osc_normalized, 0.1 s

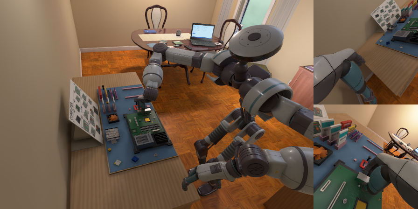R 617 -286 70, 0 6 -100, -3 -100 -6, 29, tips 22 38 153, 34 87 154, 10 88 154. L 557 415 236, -1 1 -100, -94 34 1, 119, tips 22 14 152, 30 -130 154, 6 -130 154. Base. Camera 918 674 949, -31 -72 -63, -94 33 9

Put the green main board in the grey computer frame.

[0.000, 0.000, 0.000, 0.000, 0.000, 0.000, 0.28, 0.000, 0.000, 0.000, 0.002, -0.006, 0.000, -0.006, -0.002, 0.000, 0.000, 0.000, 0.000, 0.000, 0.000, 0.000, -1.00, 0.000, 0.000, 0.000, 0.000, 0.000, 0.000, 0.000, 0.000, 0.000, 0.000, 0.000, 0.000]
